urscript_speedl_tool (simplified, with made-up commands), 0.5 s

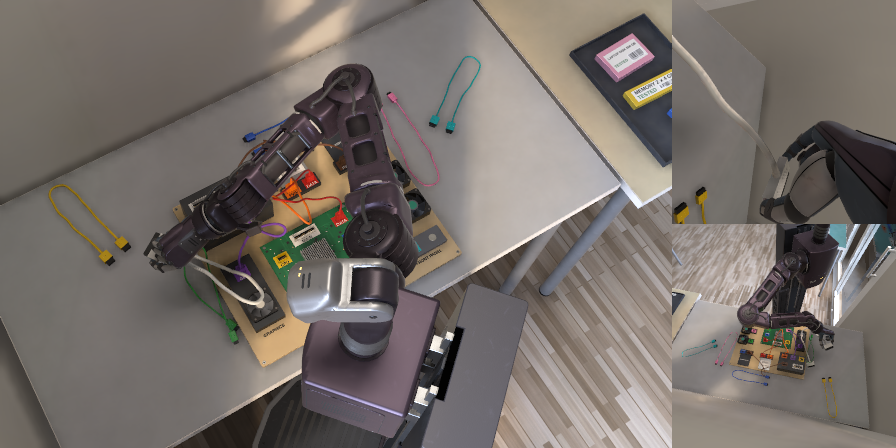R -259 1367 541, -64 70 31, -43 0 -90, 29, tips 11 10 104, 12 67 105, 6 38 52, -8 36 47, -18 35 43. Base. Camera 1583, 3 92 40, 100 -3 0

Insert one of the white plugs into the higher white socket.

speedl(in_tool([0.014, 0.045, 0.013, 0.27, 0.43, 0.36]), a=5)
rq_move(210)
set_thumb([0.000, 0.000, 0.000])
set_index([0.000, 0.000, 0.000])
set_middle([0.000, 0.000, 0.000])
set_ring([0.000, 0.000, 0.000])
set_little([0.000, 0.000, 0.000])
set_base([0.000, 0.000, 0.000])
